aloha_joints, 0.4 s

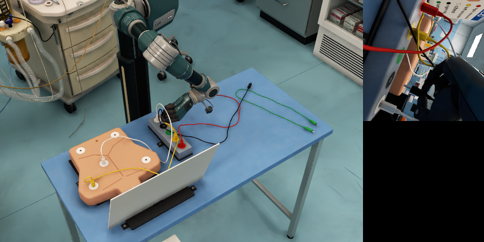R joints 96 23 -142 101 -88 115 -73, 350 -275 106, -80 -50 -33, 53 -84 0, 0, tips 18 36 106, 18 57 109, 6 45 63, -10 44 56, -22 41 50. Torso joints 762. Base. Camera 1288 -1212 1340, -48 54 -69, 76 66 -1
[1.677, 0.400, -2.474, 1.761, -1.528, 2.007, -1.281, 0.00, 0.018, 0.036, 0.106, 0.018, 0.057, 0.109, 0.006, 0.045, 0.063, -0.010, 0.044, 0.056, -0.022, 0.041, 0.050, 0.762, 0.000, 0.000, 0.000]

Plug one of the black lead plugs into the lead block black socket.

[1.614, 0.368, -2.487, 1.692, -1.535, 2.006, -1.312, 0.00, 0.019, 0.047, 0.101, 0.020, 0.046, 0.102, 0.006, 0.045, 0.062, -0.010, 0.044, 0.056, -0.021, 0.042, 0.050, 0.762, 0.000, 0.000, 0.000]
